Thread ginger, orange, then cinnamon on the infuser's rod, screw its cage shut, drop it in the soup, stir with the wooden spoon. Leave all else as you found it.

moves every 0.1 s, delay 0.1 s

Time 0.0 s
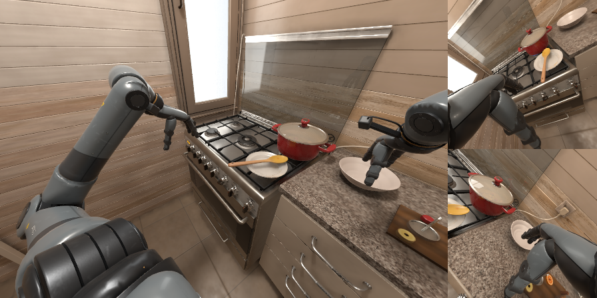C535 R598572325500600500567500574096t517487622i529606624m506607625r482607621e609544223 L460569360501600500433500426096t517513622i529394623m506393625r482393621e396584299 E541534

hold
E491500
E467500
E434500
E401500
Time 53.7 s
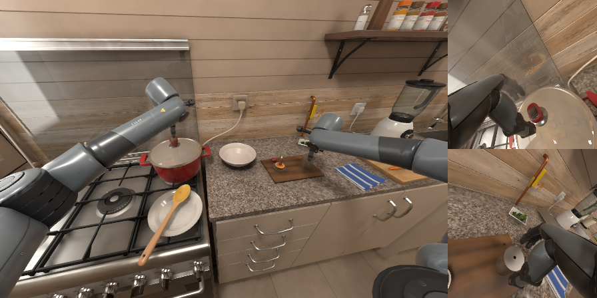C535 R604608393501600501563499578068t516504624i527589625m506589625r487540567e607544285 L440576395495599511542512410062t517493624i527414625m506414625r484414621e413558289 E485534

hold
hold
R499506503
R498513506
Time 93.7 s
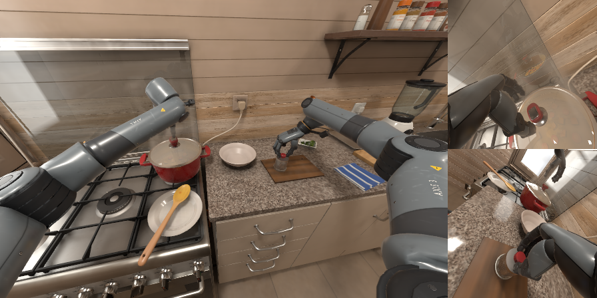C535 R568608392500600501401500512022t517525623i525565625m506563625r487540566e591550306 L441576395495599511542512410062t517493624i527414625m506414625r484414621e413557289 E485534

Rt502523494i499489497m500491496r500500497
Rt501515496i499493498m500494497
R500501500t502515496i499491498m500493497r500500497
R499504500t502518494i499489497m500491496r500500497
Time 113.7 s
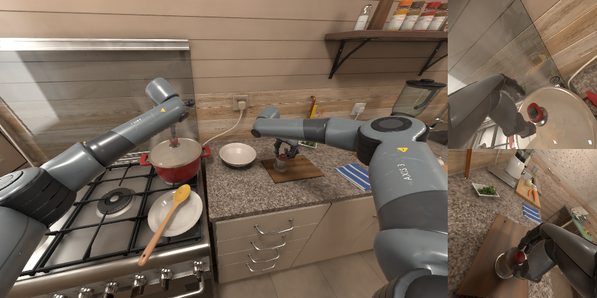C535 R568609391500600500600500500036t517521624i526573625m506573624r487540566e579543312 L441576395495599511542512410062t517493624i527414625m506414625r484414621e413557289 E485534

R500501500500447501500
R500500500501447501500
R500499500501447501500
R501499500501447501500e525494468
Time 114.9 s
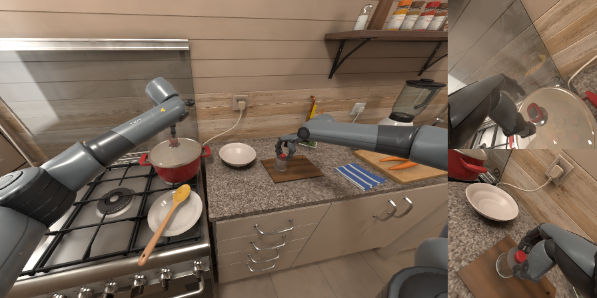C535 R569609392500600500451500587036t517521624i526573625m506573624r487540566e605539287 L441576395495599511542512410062t517493624i527414625m506414625r484414621e413557289 E485534

R499499501500460500500
R499501500500457500500
R499499501500451500500
R499500500499457500500
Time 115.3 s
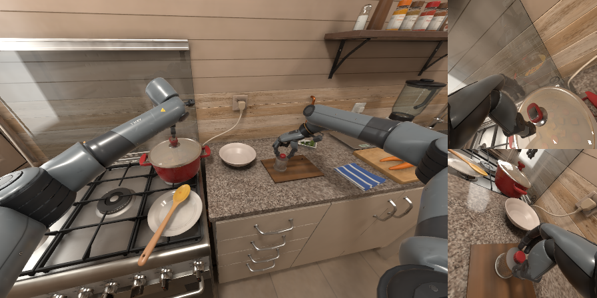C535 R569608392500600501409500542036t517521624i526573625m506573624r487540566e600545296 L440576395495599511542512410062t517493624i527414625m506414625r484414621e412557289 E485534

R498501499499476500500
hold
hold
hold
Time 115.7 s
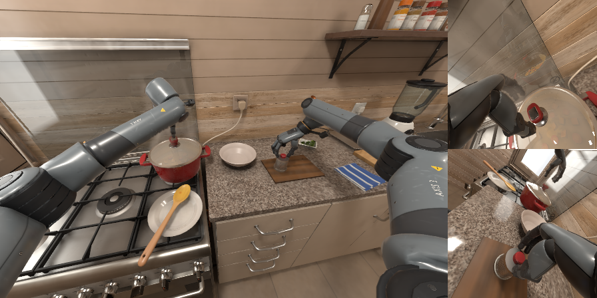C535 R568609392500600501401500512036t517521624i526573625m506573624r487540566e591551305 L441577395495599511542512410062t517493624i527414625m506414625r484414621e413557289 E485534

hold
hold
hold
R500500500
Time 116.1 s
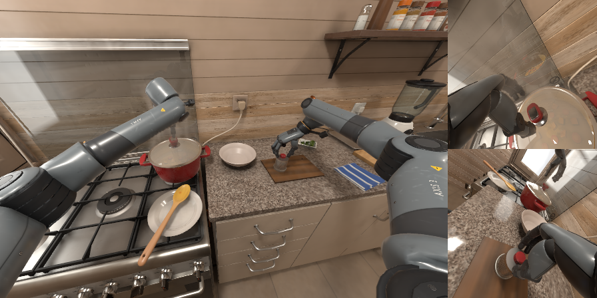C535 R568609392500600501401500512036t517521624i526573625m506573624r487540566e591550305 L441576395495599511542512410062t517493624i527414625m506414625r484414621e413557289 E485534

Rt500503500i500498500m500498500
Rt500505500i500495500m500496500
Rt500505500m500496500
Rt500505500i500495500m500496500
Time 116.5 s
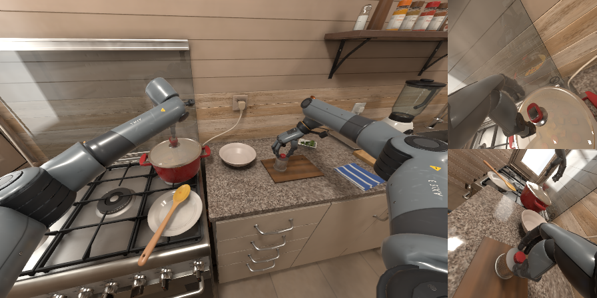C535 R568609392500600501401500512029t517524624i526569625m506570624r487540566e590551306 L441576395495599511542512410062t517493624i527414625m506414625r484414621e413557289 E485534

Rt500504500i500495500m500496500
Rt500501500i500495500m500496500
Rt500499500i500495500m500496500
Ri500500499m500496501
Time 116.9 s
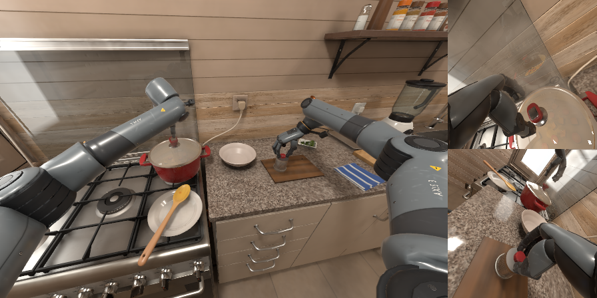C535 R568609392500600501401500512022t517526624i525565625m506565624r487540566e590551306 L441576395495599511542512410062t517493624i527414625m506414625r484414621e413557289 E485534

Ri500501500m500496501
Rm500495500
Rm500494499
Rt500506499i500497499m500497498
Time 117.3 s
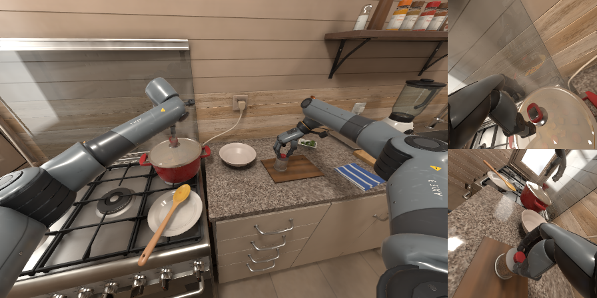C535 R568609392500600501401500512021t517525624i525566625m506561625r487540566e590551306 L441576395495599511542512410062t517493624i527414625m506414625r484414621e413557289 E485534

Rt501515496i499493498m500494497r500500498
Rt501518496i499493498m500494497r500500497
R500500499t502517496i499493498m500492497r500500497
R500502499t502519494i499491497m500491496r500500497
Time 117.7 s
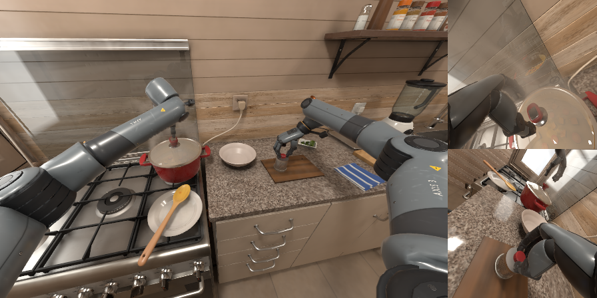C535 R568609392500600501401500512017t517528623i525564624m506560625r487540564e590551306 L440576395495599511542512410062t517493624i527414625m506414625r484414621e413557289 E485534

R500505500500503500500t503522493i499489497m500489495r500500497
R500505500500522500500t503523492i499488496r500500497
R500504499499542500500t503526491i499487496m500488495r500500497
R501504498500546500500t504529489i499485495m500488494e529479466
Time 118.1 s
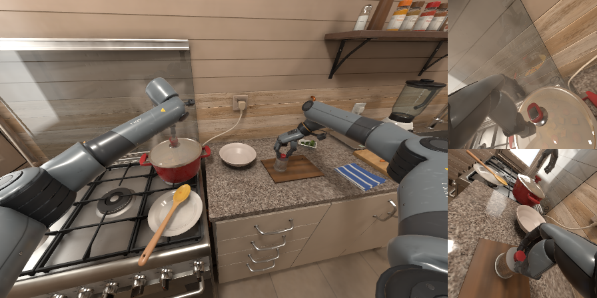C535 R569609392501600501406500534015t516529623i525564624m506558624r487540560e595550302 L441576395495599511542512410062t517493624i527414625m506414625r484414621e413557289 E485534

R501505498500543500500t504530488i499484495m500487494r500501498e520479470
R501505498500541501500r500501498
R500505499500537501500t505529488i499484494
R500505499500535500500
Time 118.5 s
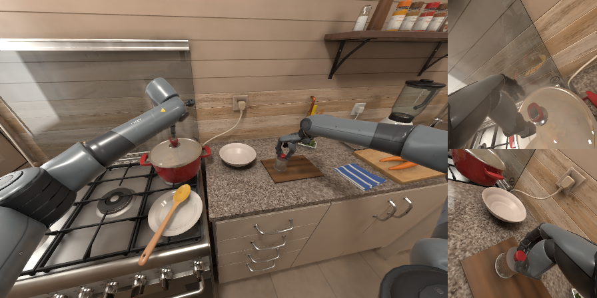C534 R569609392500600501445500583015t516530623i525564624m506559624r487541558e604542290 L441576395495599511542512410062t517493624i527414625m506414625r484414621e413557289 E485534

R499505499500535500500r500501499
R499504499500537500500
R499504499500538500500
R499504499500542500500
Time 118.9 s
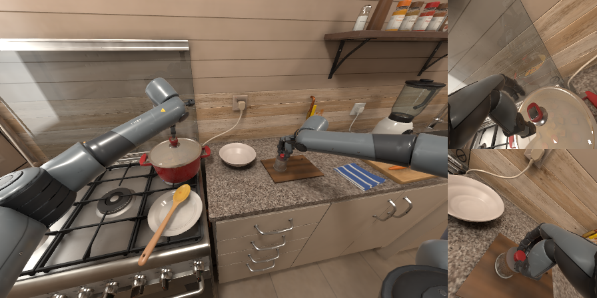C534 R569609392500600501495499600015t516530623i525564624m506558624r487542557e606540286 L441576395495599511542512410062t517493624i527414625m506414625r484414621e413557289 E485534

R499504499500548500500e488503519
R499504500500552500500e481504527
R499504501499554500500e474506533
R499504501499555500500e469508535
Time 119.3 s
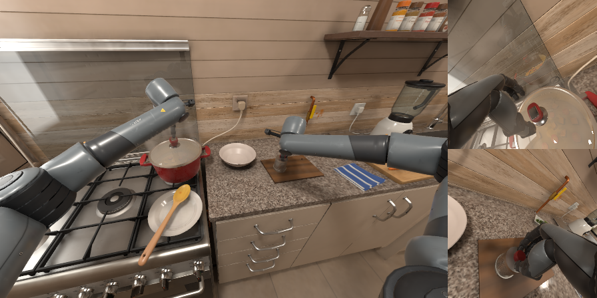C534 R569609392499600501563500577015t516530623i525564624m506558624r487542557e601542293 L440576395495599511542512410062t517493624i527414625m506414625r484414621e413557289 E485534

R499504500499554499500e465507534
R499504500499554499500e459506534
R500503500499554499500e457509531
R500503501499554500500
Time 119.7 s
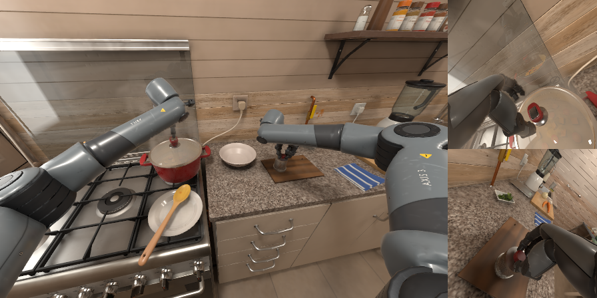C534 R568609392499600502600501507015t516530623i525564624m506558624r487542557e587544308 L441576395495599511542512410062t517493624i527414625m506414625r484414621e413557289 E485534

R499503501499552500500
R499502499499544500500
R500499499499524500500e473504510
R499498499t503518494i499490497m500493497
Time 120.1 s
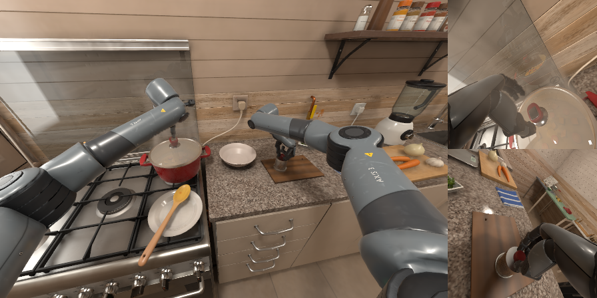C535 R568610391500600501582501442015t516530623i525564624m506558624r487542557e569551317 L441577395495599511542512410062t517493624i527414625m506414625r484414621e413557289 E485534

R499498499500501500500t500503499i500498499m500499499
Rt500499500i500501500m500501500
Rt500499500i500501500m500501500
Rt500499500i500502500m500501500
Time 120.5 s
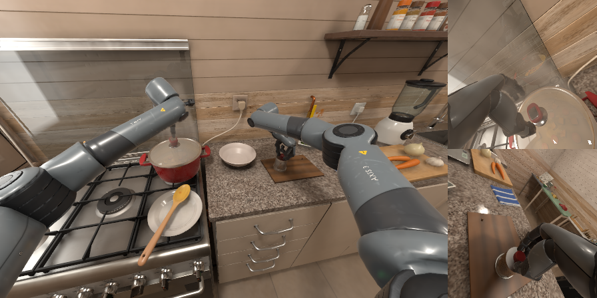C535 R568609391500600500580501441019t516527623i525565624m506560624r487542557e566550318 L440576395495599511542512410062t517493624i527414625m506414625r484414621e413557289 E485534

R500499500t500499500i500502500m500502500
Rt500494500i501508500m500511500r500499503
Rt500493500m500514499r500499505
Rt500496500i500505500m500509500r500499505
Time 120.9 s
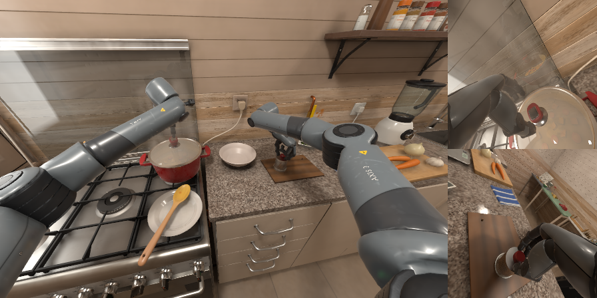C535 R568609391500600501580501441029t516523623i526571624m506567624r487541558e566550318 L441576395495599511542512410062t517493624i527414625m506414625r484414621e413557289 E485534

Ri500500501r500499506
R500499500500493500500i500499500r500499505e507493496
R500499500500474500500i500499500e522481490
R501500499500457500500r500500502
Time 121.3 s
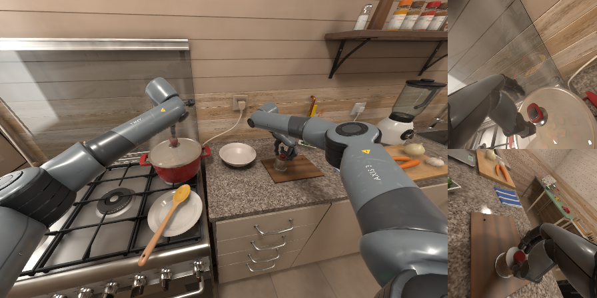C535 R568609392500600501586501449035t516521623i526573625m506573624r487540565e567549318 L441577394495599511542512410062t517493624i527414625m506414625r484414621e413557288 E485534

R502500497500450500500
R502500498500448500500
R501500499501448500500
R500501500501447501500
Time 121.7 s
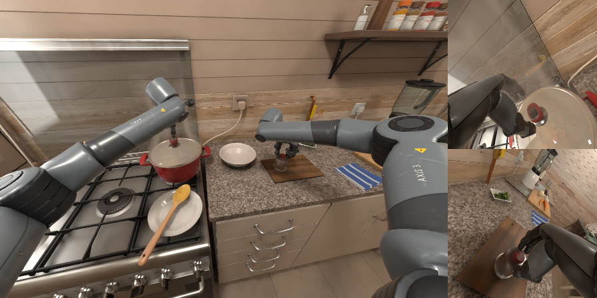C535 R568609391500600500597500522035t516521623i526573625m506573624r487540567e584541309 L441576395495599511542512410062t517493624i527414625m506414625r484414621e413557289 E485534

R500500500500447501500
R500500500500446500500
R500499500501447501500
R501500501500448501500e518495474
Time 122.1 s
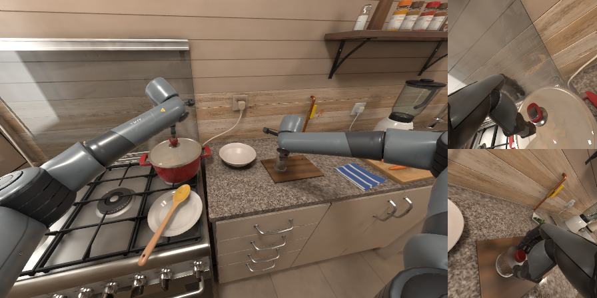C535 R568609391500600500551500586035t516521623i526573625m506573624r487540567e600540294 L441576395495599511542512410062t517493624i527414625m506414625r484414621e413557289 E485534

R502499502501453501500
R501499502501458501500
R501500501500462501500
R501500501500465501500
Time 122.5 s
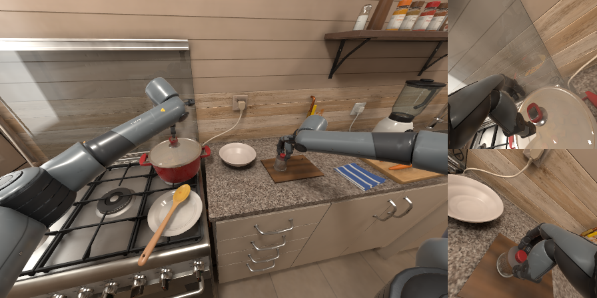C535 R568609391500600500484500599035t516521623i526573625m506573624r487540567e605538286 L441576395495599511542512410062t517493624i527414625m506414625r484414621e413557289 E485534

R501499502500466500500
R501499502500466500500
R499499501500463500500e492514517
R499499500500459500500
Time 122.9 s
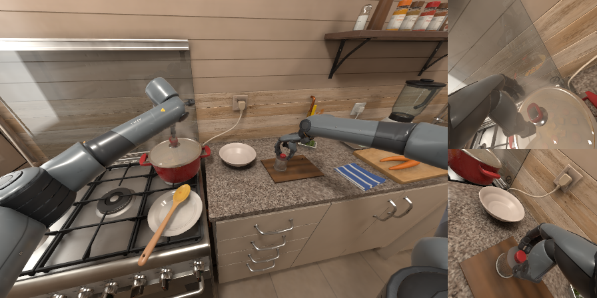C535 R569609392500600500437500578035t516521623i526573625m506573624r487540567e604539289 L441576395495599511542512410062t517493624i527414625m506414625r484414621e413557289 E485534

R500500500500455500500
R499499501500450500500
R499501500499460500500
R499501500499481500500
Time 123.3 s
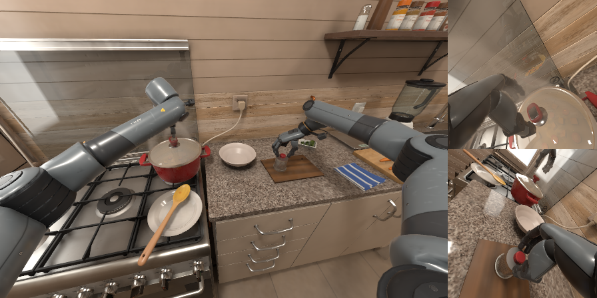C535 R568608392500600501402499521035t516521623i526573625m506573624r487540567e595548301 L440576395495599511542512410062t517493624i527414625m506414625r484414621e412557289 E485534

R500500499
hold
hold
hold
